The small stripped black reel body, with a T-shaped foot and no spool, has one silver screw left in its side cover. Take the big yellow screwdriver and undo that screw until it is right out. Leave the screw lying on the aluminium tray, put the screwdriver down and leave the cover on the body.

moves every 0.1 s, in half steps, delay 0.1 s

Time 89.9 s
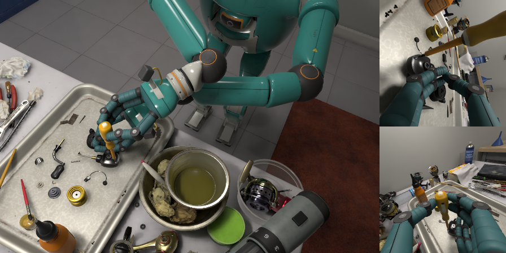C554 R470617333419533452452509587018t500481645i512515646m488517646e487590428 L459649342420538454450415518000t500507645i512499645m488499646e580621376

hold
R497504499500500496500
R499504498501500497500
R499504498
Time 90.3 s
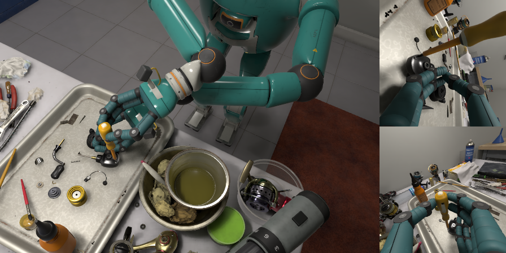C554 R470618333420535452452510587018t500481645i512515646m488517646e487590428 L459649342420538454450415518000t500507645i512499645m488499646e580621376

R500506500
R500506500
hold
R499506498t500519492i500485494m500486495
Rt500521491i500483493m500484494
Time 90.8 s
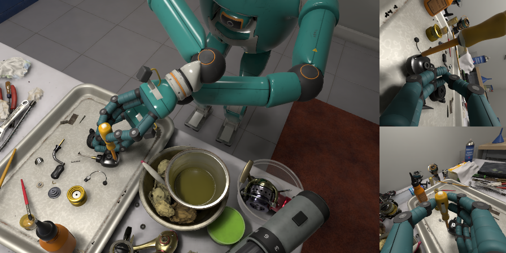C554 R470618333420535452452510587017t500482645i512515646m488517646e487591428 L459649342420537453450415518000t500507645i512499645m488499646e580621376

Rt500524489i500481492m500482493
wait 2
R497506499502484499500
R496506500502468499500
R492506502499462498500
R494506501499460498500
